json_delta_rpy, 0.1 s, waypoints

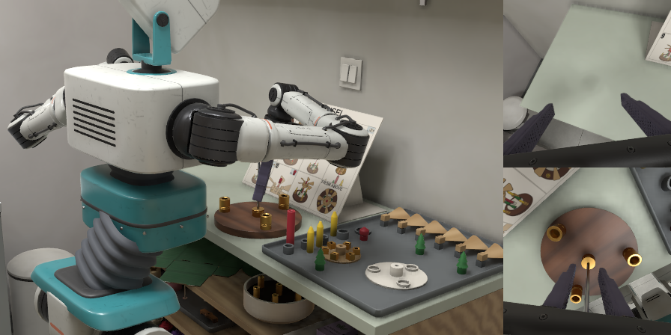R 412 40 80, -14 16 -98, -76 -65 0, 43. L 371 474 159, 47 17 -87, 34 -94 0, 128. Base. Camera -683 -1168 618, 64 72 -28, 75 -66 2

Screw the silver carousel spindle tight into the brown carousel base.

{"right": {"position": {"x": -0.4, "y": -1.3, "z": -26.6}, "rotation": {"roll": 2.0, "pitch": 1.9, "yaw": 7.0}}, "left": {"position": {"x": 0.0, "y": 0.2, "z": -0.3}, "rotation": {"roll": -0.5, "pitch": 0.1, "yaw": 0.1}}, "base": {"forward": 0.6, "left": 0.0, "turn_left": 0.0}}
